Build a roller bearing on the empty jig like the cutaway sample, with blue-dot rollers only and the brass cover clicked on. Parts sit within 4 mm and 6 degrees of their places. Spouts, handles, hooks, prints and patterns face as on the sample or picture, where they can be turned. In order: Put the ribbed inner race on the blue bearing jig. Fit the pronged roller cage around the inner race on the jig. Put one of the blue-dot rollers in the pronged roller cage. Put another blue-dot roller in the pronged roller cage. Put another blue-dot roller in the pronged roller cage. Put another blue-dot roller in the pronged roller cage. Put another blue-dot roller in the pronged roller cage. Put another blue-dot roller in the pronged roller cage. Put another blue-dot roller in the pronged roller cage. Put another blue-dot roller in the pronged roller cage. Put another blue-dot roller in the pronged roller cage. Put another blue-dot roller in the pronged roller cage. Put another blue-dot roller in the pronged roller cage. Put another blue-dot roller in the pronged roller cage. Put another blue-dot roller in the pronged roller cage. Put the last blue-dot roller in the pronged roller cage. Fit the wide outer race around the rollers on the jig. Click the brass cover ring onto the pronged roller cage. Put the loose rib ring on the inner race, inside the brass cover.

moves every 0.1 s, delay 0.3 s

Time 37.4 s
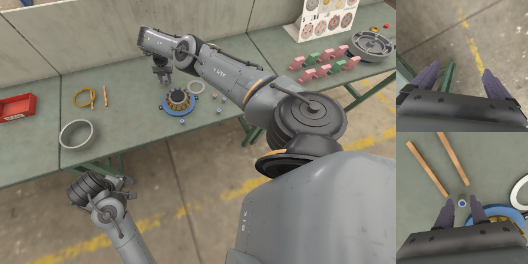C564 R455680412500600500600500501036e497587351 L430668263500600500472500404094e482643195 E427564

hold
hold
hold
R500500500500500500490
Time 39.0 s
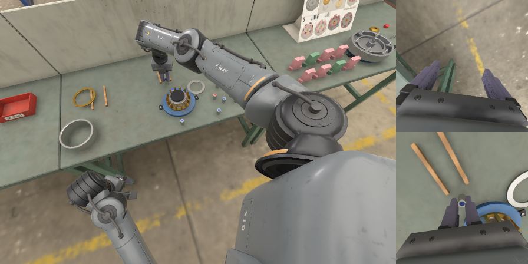C565 R455675412500600501600500501018e498585352 L430668263500600500472500404094e482643195 E427564

R523481477
R528491471
R529500470
R522505477 L500500500
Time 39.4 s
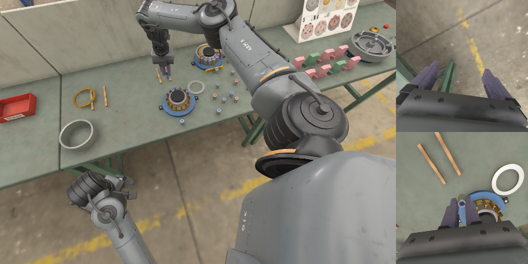C564 R461661407500600501600500501018e514571363 L431668263500600500472500404094e482643195 E427564

R512506486
R504503494
hold
R500500500
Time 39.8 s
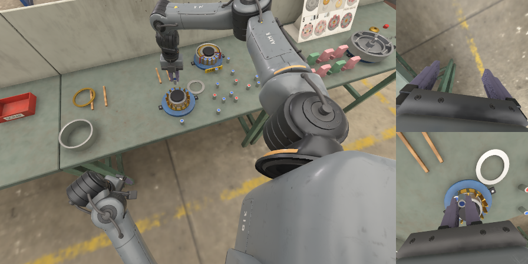C565 R472660397500600501600500501018e535570369 L431668263500600500472500404094e482643195 E427564

hold
R500502499
R500506500
R500510500
R500513500
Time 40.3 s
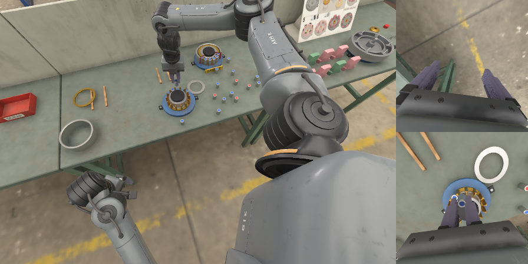C565 R472661396500600500600500501018e537570369 L430668263500600500472500404094e482643195 E427564

R500516500
R500516500
R500514500
R500511500
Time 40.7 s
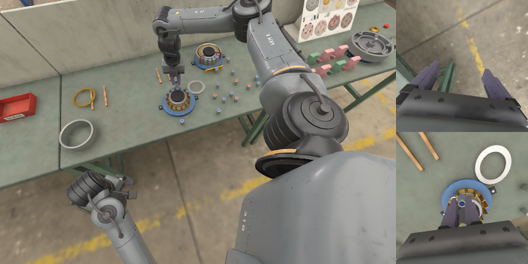C564 R473665396500600500600500501018e536571369 L430668263500600500472500404094e482643195 E427564

R500509500500500500517
hold
hold
hold
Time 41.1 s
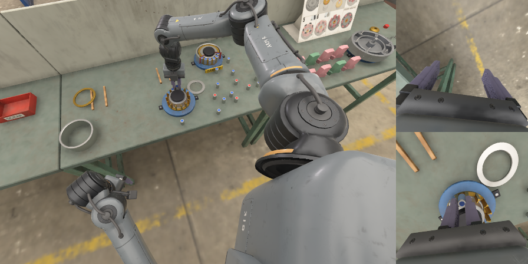C565 R473671396500600500600500501018e534573369 L430668263500600500472500404094e482643195 E427564

hold
hold
hold
hold
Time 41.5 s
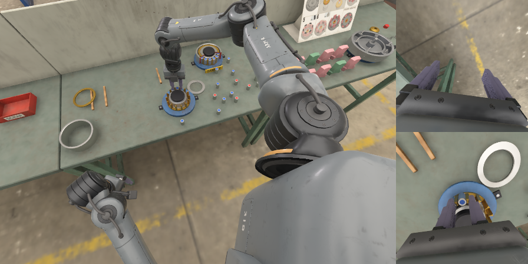C564 R472673396500600500600500501035e534574368 L430668263500600500472500404094e482643195 E427564

R500495500
R500489498
R502485489500503500500
R504486477500506500500
R506492464500508500500
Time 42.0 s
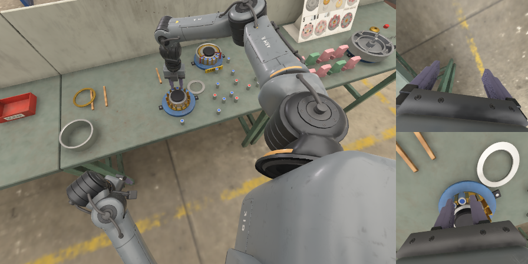C565 R473671396500600500600500501035e534573369 L430668263500600500472500404094e482643195 E427564

R507498455500510500500
R508500451499511500500
R508500450499511500500
R508500451499511500500
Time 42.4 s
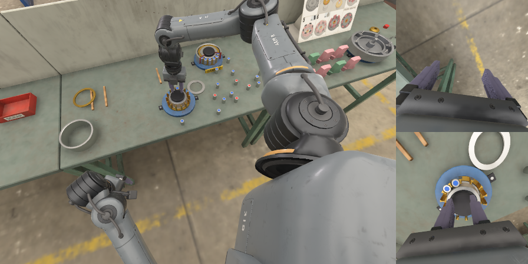C564 R474666383500600501600500492035e540572369 L430668263500600500472500404094e482643195 E427564

R508502453500511500500e503498501
R507509459500511500500
R504515467499510500500
R503516480499507500500
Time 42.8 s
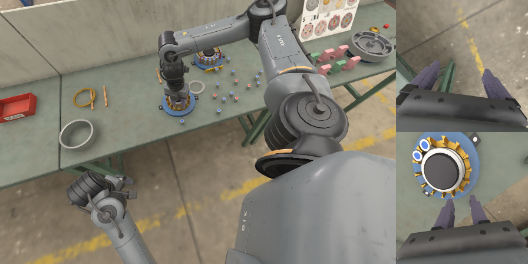C564 R478666362500600500597500475035e546572370 L430668263500600500472500404094e482643195 E427564

R501513493
R501508499500501500500
hold
R500500500
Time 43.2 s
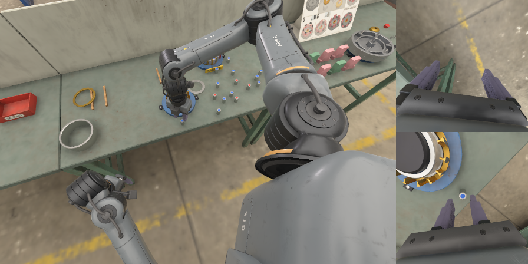C565 R480672350499600500593501463035e544573369 L430668263500600500472500404094e482643195 E427564

hold
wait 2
R500507501
R501513502
R501515501
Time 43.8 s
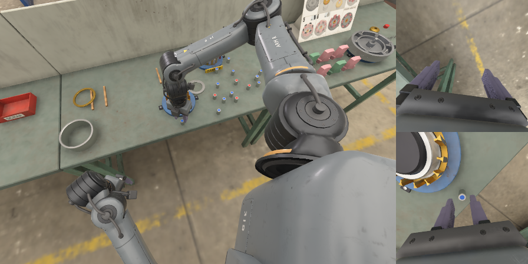C564 R480673350500600500593501462035e544574369 L430668263500600500472500404094e482643195 E427564

R501513500
R500508500
hold
hold
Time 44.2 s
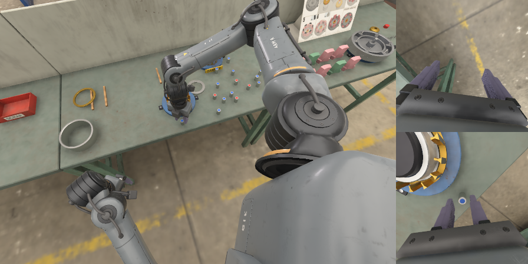C564 R481678350500600500593500463035e543575369 L430668263500600500472500404094e482643195 E427564

R500499500500500500476
hold
R500500500
hold
hold
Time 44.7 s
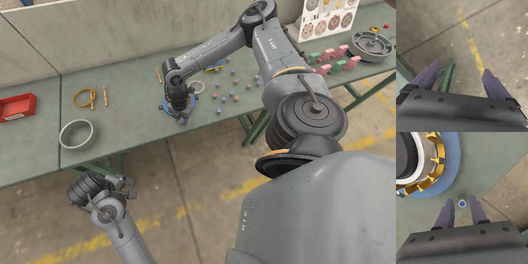C564 R481680350500600500593500462035e542576369 L430668263500600500472500404094e482643195 E427564

hold
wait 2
R500493500500500500490
R500484500
R500470500
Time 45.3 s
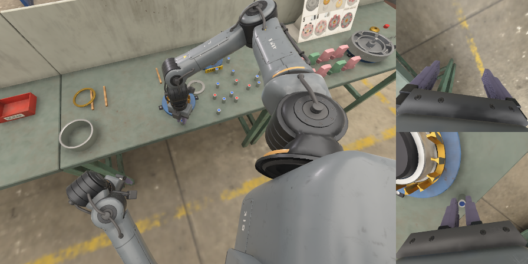C564 R481680350500600500593500462018e542576369 L430668263500600500472500404094e482643195 E427564

R500459504
R499458516
R499465530
R498479543
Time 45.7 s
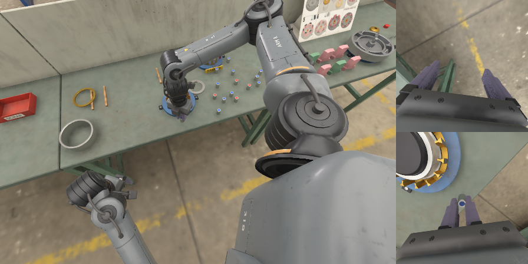C565 R481670350499600500593501462018e545574369 L430668263500600500472500404094e482643195 E427564

R498493551
R498500554
R498501554e494497501
R498502551e490496501
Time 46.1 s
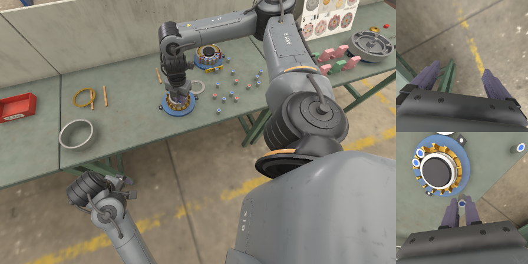C564 R480658365500600500593500462018e550571369 L430668263500600500472500404094e482643195 E427564

R498503545
R499506532
R499508518
R499506508
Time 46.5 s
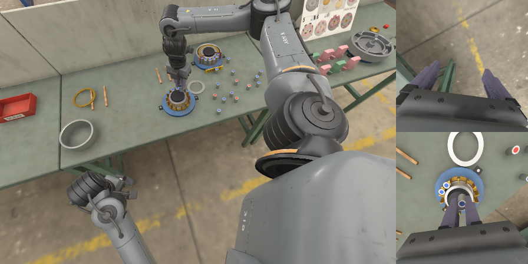C564 R479659388500600500593500462018e547570370 L430668263500600500472500404094e482643195 E427564

hold
hold
hold
R500504500
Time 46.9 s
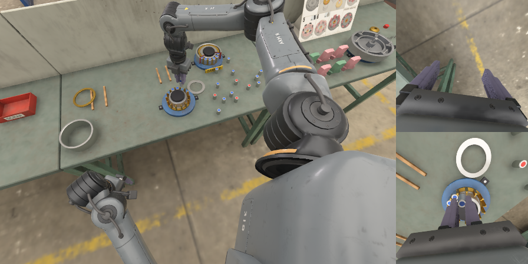C565 R479661395500600500593500462018e543571370 L430668263500600500472500404094e482643195 E427564

R500509500
R500514500
R500515500
R500515500
R500514500
